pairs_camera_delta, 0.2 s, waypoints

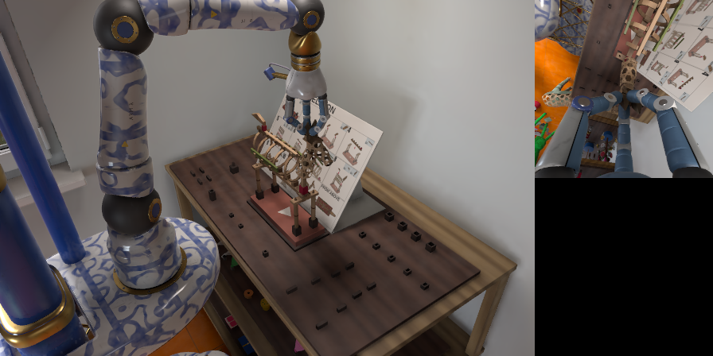R 89 -112 957, 8 78 63, 89 -34 31, 8, tips 0 -10 145, 11 7 146, -11 7 147. Base. Camera 833, -6 -82 -57

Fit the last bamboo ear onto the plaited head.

position x=-2 y=-3 z=+2 rotation rx=-0.1 ry=-0.1 rz=+0.1 grip=-8 thumb thumb_x=+0 thumb_y=+7 thumb_z=-3 index index_x=-16 index_y=-6 index_z=-9 middle middle_x=+16 middle_y=-6 middle_z=-8 | base forward=+0 left=+0 turn_left=+0.0
